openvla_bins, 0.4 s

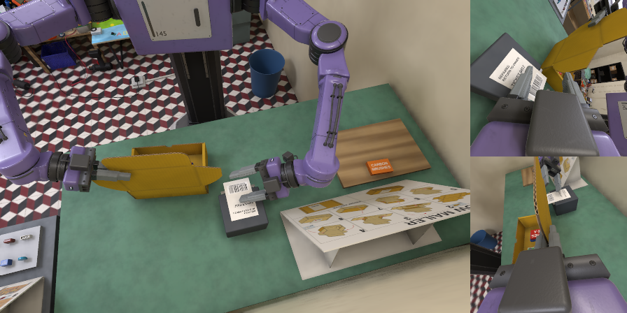R -271 42 641, 91 13 39, 7 88 -46, 7. L 13 80 690, -90 26 36, -36 -90 -25, 62. Camera 779, -2 -46 -89

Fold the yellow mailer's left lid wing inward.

128 128 128 128 128 128 0 111 127 128 125 129 129 168
